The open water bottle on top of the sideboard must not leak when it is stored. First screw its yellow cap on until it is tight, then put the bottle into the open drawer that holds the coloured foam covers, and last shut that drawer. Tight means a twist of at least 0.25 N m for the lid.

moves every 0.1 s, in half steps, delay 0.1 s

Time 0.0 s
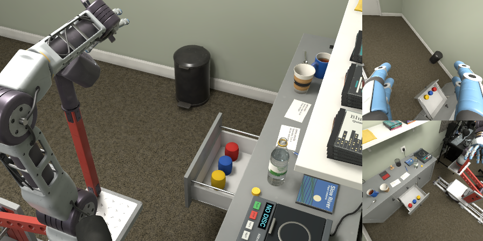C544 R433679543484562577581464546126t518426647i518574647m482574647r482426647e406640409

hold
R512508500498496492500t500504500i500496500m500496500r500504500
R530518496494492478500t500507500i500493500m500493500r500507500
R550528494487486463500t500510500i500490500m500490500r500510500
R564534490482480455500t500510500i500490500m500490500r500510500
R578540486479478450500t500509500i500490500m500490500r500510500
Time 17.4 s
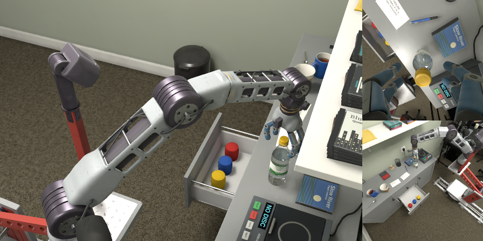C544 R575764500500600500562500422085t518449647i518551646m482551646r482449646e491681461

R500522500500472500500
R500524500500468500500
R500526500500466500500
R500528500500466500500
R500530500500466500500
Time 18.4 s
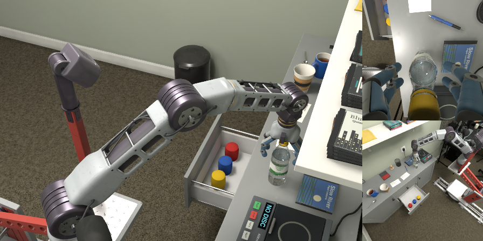C544 R575778500500600500593500462086t518449647i518551646m482551646r482449646e494685462

R500522500
R500516500
R500510500
R500508500
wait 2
R500510500500502500500
R500516500500506500500
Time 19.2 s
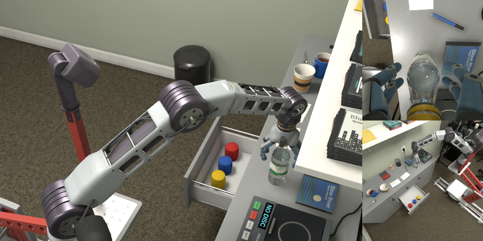C544 R575782500500600500593500464086t518449647i518551646m482551646r482449646e495687463

R500522500500514500500
R500526500499522503500
R499532498499528503500
R499538498499534503500
R497542499499538503500
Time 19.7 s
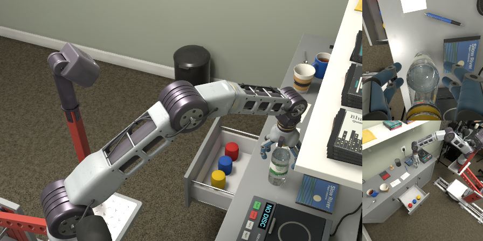C544 R575782500501600501587499451086t518449647i518551646m482551646r482449646e495687463

R497546499499542503500
R496548498499544503500
R496550498500544504500
R496550498499544505500
R496552498499544505500
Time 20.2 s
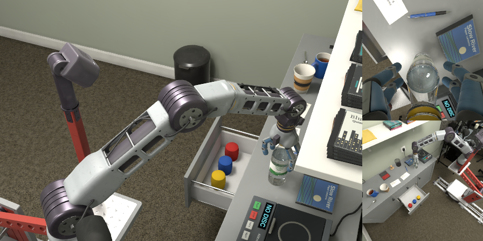C544 R576782500502600501566499425086t518449647i518551646m482551646r482449646e495687463

R496552498499538503500
R496552498499528503500
R496552498499520503500
R503502501500496500500
hold
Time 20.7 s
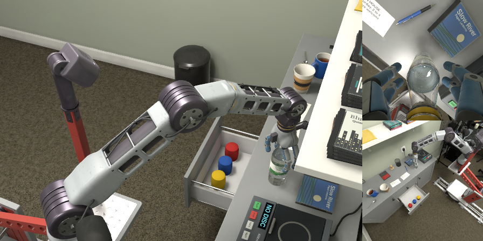C544 R576782501502600501539500408086t518449647i518551646m482551646r482449646e495687463

hold
hold
hold
R499482498501502495500
R499464498504502488500
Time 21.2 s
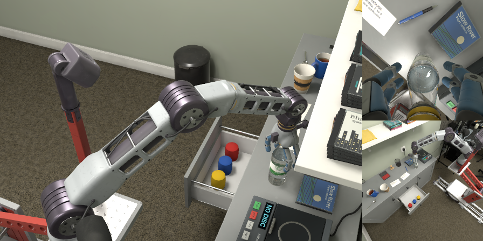C544 R576782501502600501544500410086t518449647i518551646m482551646r482449646e495687463

R504472502511502479500
R509500504514502473500
R505510501515502467500
R500506500516500465500
R495502499516500465500
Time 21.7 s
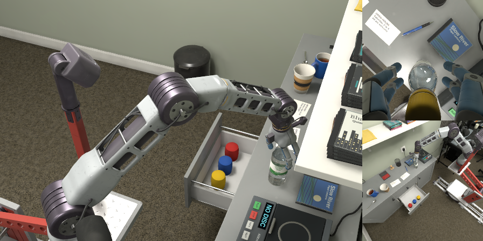C544 R578779501521597510542500409086t518449647i518551646m482551646r482449646e488676459

R493500497516502465500
R491500496516502465500
R491506496516500465500
R493512497517500466500
R496518498517500466500
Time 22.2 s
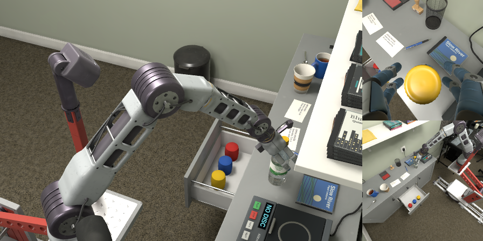C544 R576779501551583523541500409086t518449647i518551646m482551646r482449646e479666456

R496522498514500466500
R495524499514500466500
R493524497516500465500
R493526497517500466500
R493532497515500470500
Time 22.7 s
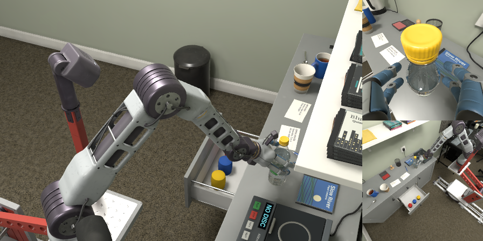C544 R576784500573559533541500409086t518449647i518551646m482551646r482449646e481669457

R495534499511500475500
R497532499508500479500
R497524499507500484500
R497514499504500491500
hold
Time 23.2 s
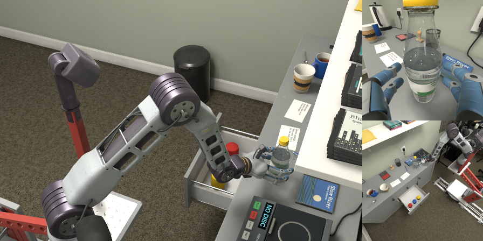C544 R575791500584539538541500409086t518449647i518551646m482551646r482449646e490679461

hold
hold
Rt500504500i500496500m500496500r500504500
Rt500506500i500494500m500495500r500506500
Rt500505500m500495500
Ri500495500m500495500r500506500
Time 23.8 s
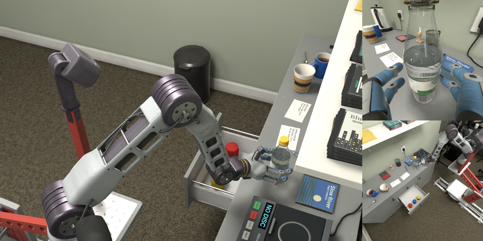C544 R574791500584538538541500409078t518453647i518547646m482547646r482453646e490680461

Rt500501500i500495500m500495500r500506500
Rt500501500i500495500m500495500r500506500
Rt500502500i500495500m500495500r500505500
Rt500504500i500495500m500495500r500505500
Rt500505500i500495500m500495500r500505500
